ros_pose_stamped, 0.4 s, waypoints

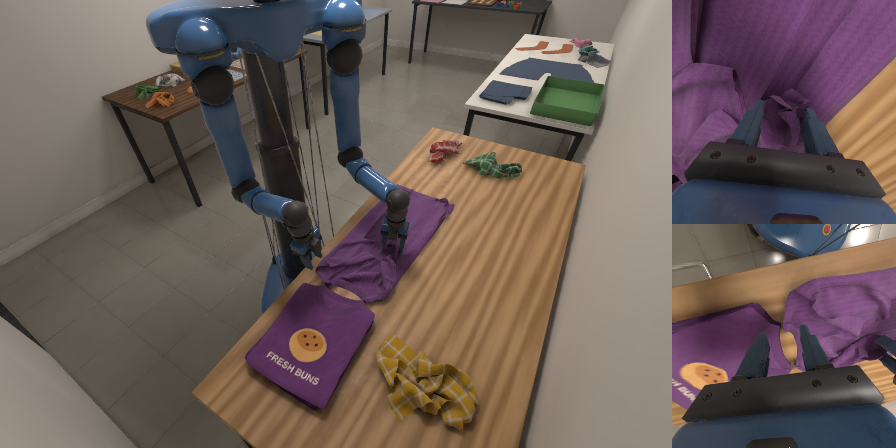R 413 -99 931, 1 16 -99, -48 87 14, 44. L 432 216 846, 0 0 -100, 72 69 0, 54. Base. Camera 1127 -357 1798, -66 32 -68, 47 88 -4
right_pose: {position: {x: 0.4127, y: -0.0989, z: 0.9310}, orientation: {x: -0.245, y: 0.966, z: 0.078, w: 0.023}}
right_gripper: {position: 0.0435}
left_pose: {position: {x: 0.4324, y: 0.2163, z: 0.8460}, orientation: {x: -0.393, y: -0.920, z: 0.000, w: 0.002}}
left_gripper: {position: 0.0540}
base: {forward: 0.0000, left: 0.0000, turn_left: 0.000}

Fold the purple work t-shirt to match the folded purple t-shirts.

right_pose: {position: {x: 0.4125, y: -0.0989, z: 0.9308}, orientation: {x: -0.245, y: 0.966, z: 0.078, w: 0.023}}
left_pose: {position: {x: 0.4335, y: 0.2163, z: 0.8417}, orientation: {x: -0.393, y: -0.920, z: -0.001, w: 0.000}}
